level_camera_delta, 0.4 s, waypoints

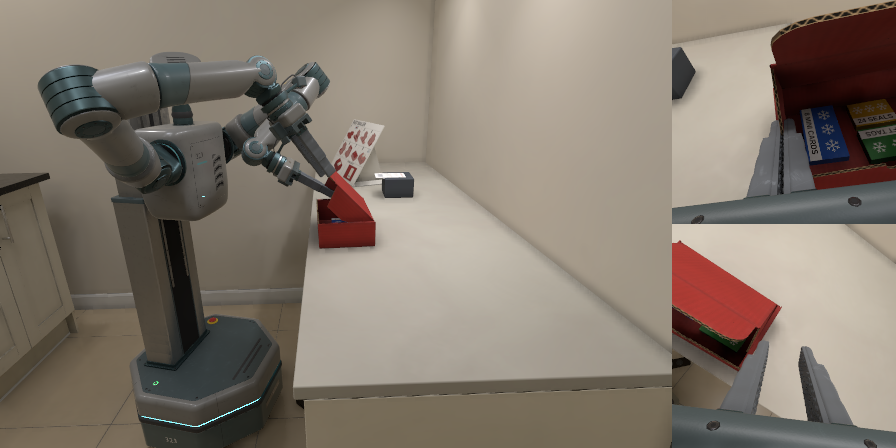R -30 196 927, 56 83 8, 42 -20 -88, 35. L -27 319 1180, 86 51 5, 4 2 -100, 2. Base. Camera 1274, -1 34 94, 100 2 0

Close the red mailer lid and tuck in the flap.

R510461542472452506516 L501501501500500501498 B500500500
